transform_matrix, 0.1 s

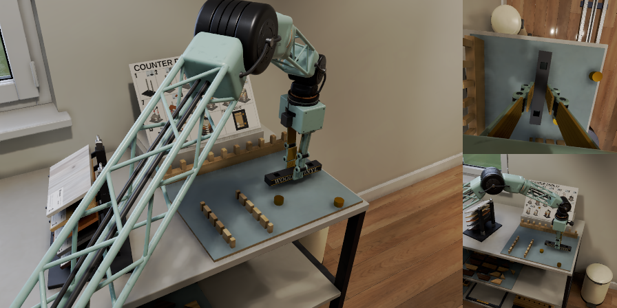R 555 -850 60, 1 0 -100, -100 4 -1, 31. Base. Camera -311 -94 809, 73 -44 -53, -50 -86 2
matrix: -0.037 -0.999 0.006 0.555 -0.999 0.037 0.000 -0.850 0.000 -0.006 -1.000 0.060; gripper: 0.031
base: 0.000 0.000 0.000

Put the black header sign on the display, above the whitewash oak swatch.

matrix: -0.132 -0.991 0.006 0.556 -0.991 0.132 -0.001 -0.811 0.000 -0.006 -1.000 0.094; gripper: 0.018
